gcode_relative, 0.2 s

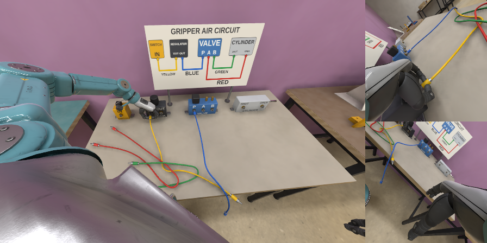R 330 -372 977, 0 0 -100, 73 68 0, 96, tips 15 -12 123, 21 106 124, 4 106 125. L 406 459 891, -3 -2 -100, -60 80 0, 1, tips 19 -36 105, 19 -58 107, 7 -45 62. Base. Head 34 49. Camera 116 43 1408, 55 37 -75, 56 -83 0

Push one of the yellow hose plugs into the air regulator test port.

T2 G91 G1 X3.7 Y3.2 Z0.6 A0.2 B-0.3 C-0.2 S0.0
